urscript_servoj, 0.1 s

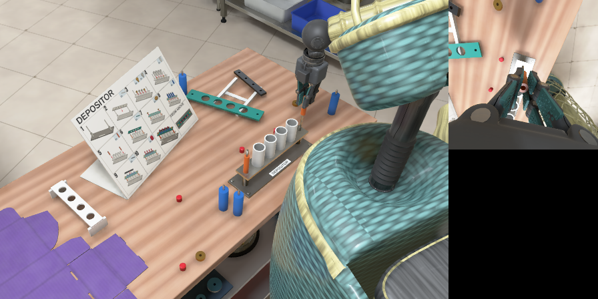R joints 136 51 36 124 -74 -64 -53, 602 -274 202, 0 -1 -100, -95 -32 0, 11. Torso joints 661. Base. Camera -257 457 1106, 62 -32 -72, -45 -90 2
servoj([2.3798, 0.8913, 0.6306, 2.1670, -1.2976, -1.1182, -0.9202])
rq_move(231)
set_torso([0.661])
set_base([0.000, 0.000, 0.0000])

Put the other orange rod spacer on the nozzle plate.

servoj([2.3695, 0.8887, 0.6244, 2.1662, -1.3090, -1.1057, -0.9165])
rq_move(255)
set_base([0.000, 0.000, -0.0001])
